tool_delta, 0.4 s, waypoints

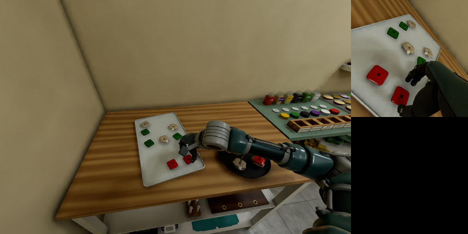R 54 473 352, 1 100 -1, -50 1 87, 48, tips 15 15 125, 24 78 125, 6 78 125, -10 41 66, -21 39 59. Base. Head -14 37. Camera 1372, 0 61 79, 100 0 0

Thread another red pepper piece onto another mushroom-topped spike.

R501498522500500500500t500500500i500500500r500500500l500500500
